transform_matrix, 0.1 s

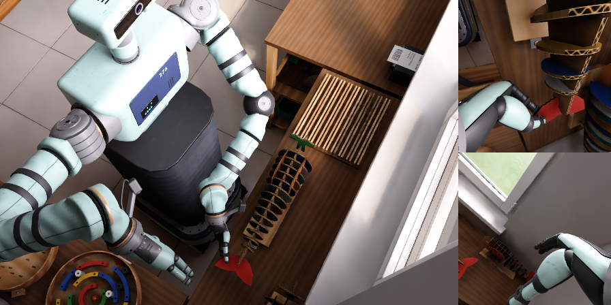R 430 -333 1279, 0 0 -100, 100 0 0, 81, tips 13 -10 103, 18 89 104, 3 90 105. L 450 -225 836, 68 -73 -2, 5 2 100, 0, tips 13 -30 104, 14 -43 105, 6 -36 58. Base. Camera 649 -350 2091, -28 30 -91, 81 58 -7
right matrix: 0.000 1.000 0.001 0.430 1.000 0.000 -0.001 -0.333 -0.001 0.001 -1.000 1.279; gripper: 0.081; thumb: 0.013 -0.010 0.103; index: 0.018 0.089 0.104; middle: 0.003 0.090 0.105
left matrix: 0.729 0.049 0.683 0.450 0.683 0.021 -0.730 -0.225 -0.050 0.999 -0.018 0.836; gripper: 0.000; thumb: 0.013 -0.030 0.104; index: 0.014 -0.043 0.105; middle: 0.006 -0.036 0.058
base: 0.000 0.000 0.000

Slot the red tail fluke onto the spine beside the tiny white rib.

right matrix: 0.000 1.000 0.001 0.430 1.000 0.000 -0.003 -0.333 -0.003 0.001 -1.000 1.279
left matrix: 0.729 0.049 0.683 0.449 0.682 0.021 -0.731 -0.219 -0.050 0.999 -0.018 0.836; thumb: 0.013 -0.035 0.103; index: 0.014 -0.043 0.104; middle: 0.005 -0.036 0.059
